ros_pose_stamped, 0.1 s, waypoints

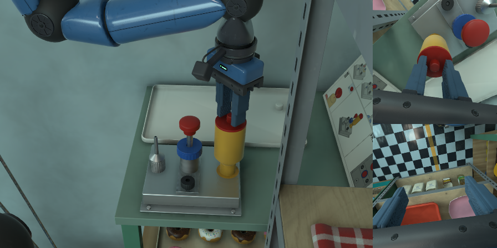R 341 -310 161, 0 0 -100, 0 100 0, 94. L 538 167 182, 0 0 -100, -69 73 0, 28. Base. Camera 518 -504 682, -7 78 -62, 100 9 -1
right_pose: {position: {x: 0.3411, y: -0.3102, z: 0.1614}, orientation: {x: 0.000, y: -1.000, z: 0.000, w: 0.000}}
right_gripper: {position: 0.0940}
left_pose: {position: {x: 0.5375, y: 0.1666, z: 0.1817}, orientation: {x: 0.370, y: -0.929, z: 0.000, w: 0.001}}
left_gripper: {position: 0.0281}
base: {forward: 0.0000, left: 0.0000, turn_left: 0.000}

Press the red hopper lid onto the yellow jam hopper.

right_pose: {position: {x: 0.3408, y: -0.3102, z: 0.1617}, orientation: {x: 0.000, y: -1.000, z: 0.000, w: 0.000}}
left_pose: {position: {x: 0.5386, y: 0.1711, z: 0.2033}, orientation: {x: 0.367, y: -0.930, z: 0.001, w: -0.003}}
left_gripper: {position: 0.0560}
base: {forward: 0.0000, left: 0.0001, turn_left: 0.000}
